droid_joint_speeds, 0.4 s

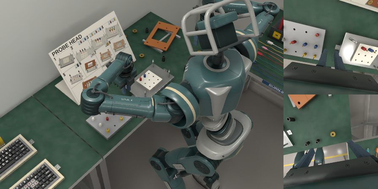R joints 61 88 -50 133 -83 98 -134, 301 -340 140, 1 1 -100, 0 -100 -1, 110. L joints 106 46 -109 121 -84 77 -108, 379 165 90, 0 -1 -100, 0 -100 1, 22. Torso joints 329. Base. Camera -385 871 1357, 43 -45 -78, -74 -68 -1

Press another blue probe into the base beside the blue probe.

[0.00, 0.00, 0.00, 0.00, 0.00, 0.00, 0.00, 0.00, 0.00, 0.73, -0.08, 0.16, -0.16, 0.11, -0.52, 0.80, 0.000, 0.000, 0.000, 0.000]
